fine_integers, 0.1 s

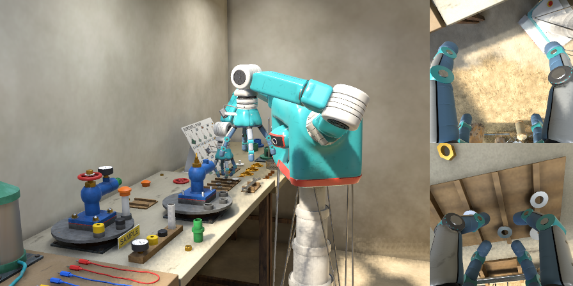R 302 -408 52, -1 1 -100, -99 -16 1, 43, tips 0 -28 123, 29 0 123, 0 28 123, -28 0 123. L 305 403 328, 0 0 -100, 0 -100 0, 126, tips 0 73 123, 73 0 123, 0 -73 123, -73 0 123. Base. Camera 481 1699 605, -6 -98 -19, -100 7 -2
30237,-40805,5160,-23866,20407,309,4312,0,-2832,12296,2853,0,12306,0,2820,12292,-2830,0,12274,30452,40253,32784,-31415,3,20,12610,0,7272,12312,7279,0,12309,0,-7277,12310,-7278,0,12309,0,0,0

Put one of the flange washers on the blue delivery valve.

30030,-40931,4142,-23866,20403,309,4353,0,-2842,12294,2905,0,12264,0,2904,12291,-2865,0,12283,30454,40251,32786,-31415,3,10,12610,0,7273,12312,7280,0,12308,0,-7277,12309,-7279,0,12309,20,0,0
